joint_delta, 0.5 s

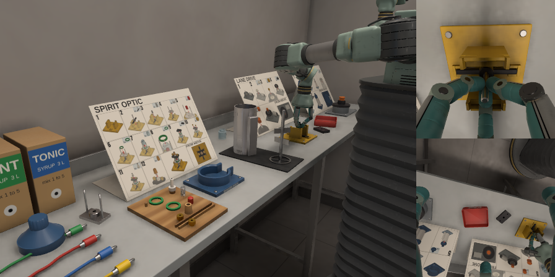R joints -18 128 21 111 -83 91 93, 394 -382 371, 0 0 -100, 0 100 0, 142, tips 0 -82 147, 71 41 147, -71 41 147. L joints 81 6 -104 78 -124 90 -89, 517 -15 63, 3 3 -100, -72 -69 -4, 3, tips 0 9 145, 8 -5 146, -8 -5 146. Torso joints 478. Base. Camera -372 1109 458, 78 -54 -32, -57 -82 -1

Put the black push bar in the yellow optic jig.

L500500500500500500500510t500507500i506497500m494497500 B500500500
